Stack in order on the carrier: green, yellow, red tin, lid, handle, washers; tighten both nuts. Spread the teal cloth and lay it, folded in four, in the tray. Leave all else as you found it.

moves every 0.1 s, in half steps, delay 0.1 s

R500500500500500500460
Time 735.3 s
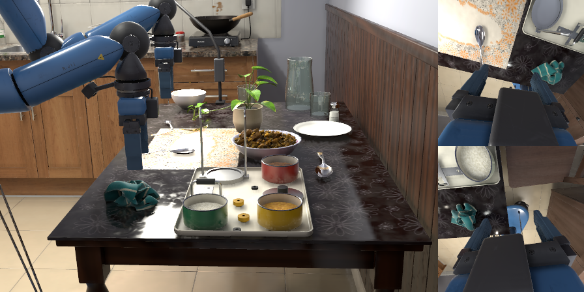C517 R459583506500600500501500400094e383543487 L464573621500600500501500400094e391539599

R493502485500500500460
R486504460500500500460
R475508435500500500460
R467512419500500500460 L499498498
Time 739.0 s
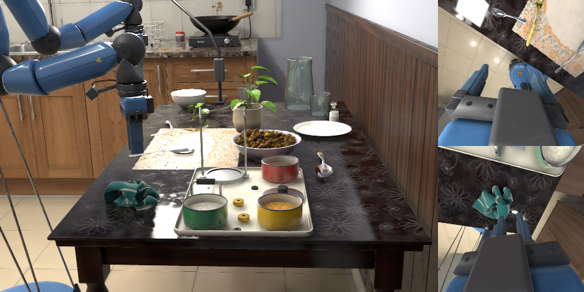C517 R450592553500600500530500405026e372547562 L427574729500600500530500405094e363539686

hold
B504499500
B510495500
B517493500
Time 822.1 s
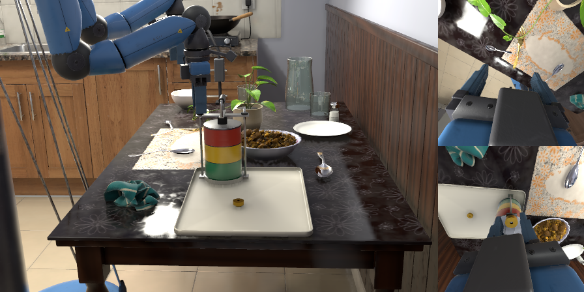C517 R487580598500600501482499598038e415540568 L464566730500600500531500405094e402532687

R500500500500502500478
hold
hold
hold
hold
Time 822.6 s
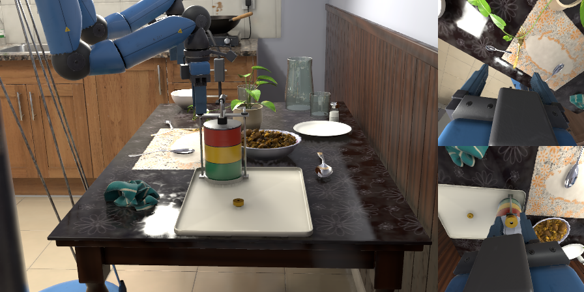C517 R487581598500600501483499598036e415540568 L464566730500600500531500405094e402532687

hold
R499500498500508500500
R499500498500550500500
R499500498500594500500
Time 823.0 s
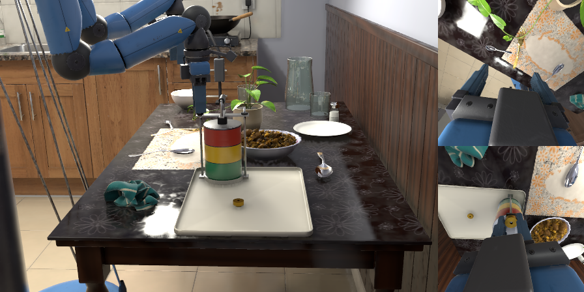C517 R487581598500600501485499599026e415540568 L464566730500600500532500405094e402532687

R500500500500614500500
R500500500500618500500
R499500498500618500500
R499500498500618500500
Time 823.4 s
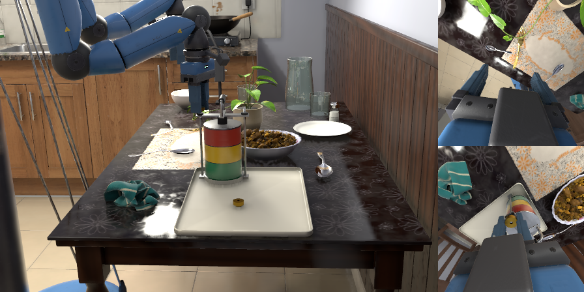C517 R487581598501600500560499580026e415540568 L464566730500600500531500405094e402532687

R499500498500618500500
R499500498500618500500
R499500498500618500500
R499500498500618500500
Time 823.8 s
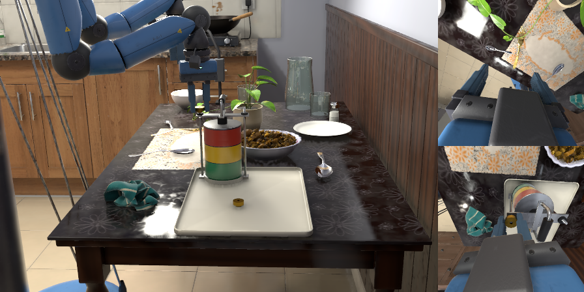C517 R487581598501600500599499515026e415540568 L464567730500600500532500405094e402532687

R499500498500620500500
R499500498500618500500
R499500498500618500500
R499500498500618500500
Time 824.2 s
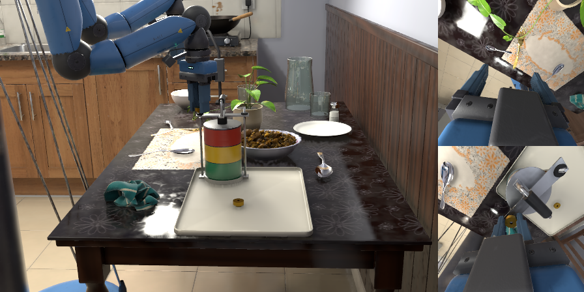C517 R487581598500600499565499424026e415540568 L464566730500600500532500405094e402532687

R499500498500618500500
R499500498502618499500
R500500500502620499500
R500500500500620500500
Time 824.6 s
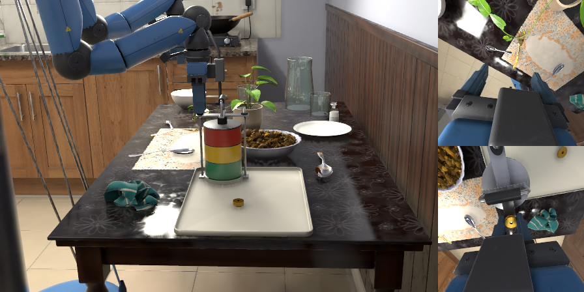C517 R487581598500600500481500402026e415540568 L464566730500600500531500405094e402532687

R499500498500618500500
R499500498500618500500
R500500500500620500500
R500500500500620500500
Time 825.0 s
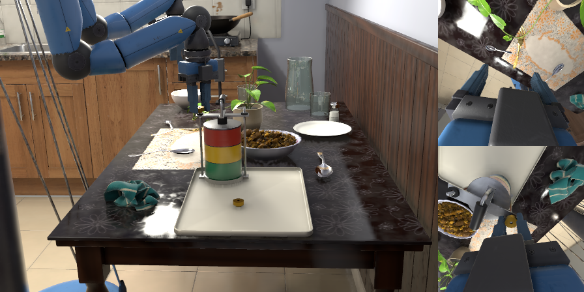C517 R487581598500600500411500454026e415540568 L464566730500600500531500405094e402532687

R500500500500618500500
R500500500500618500500
R500500500500618500500
R500500500500610500500
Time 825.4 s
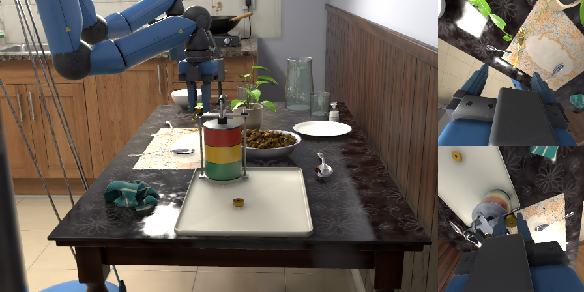C517 R487581598500600500409500541026e415540568 L464566730500600500531500405094e402532687

R500500500500568500500
R500500500500524500500
hold
hold
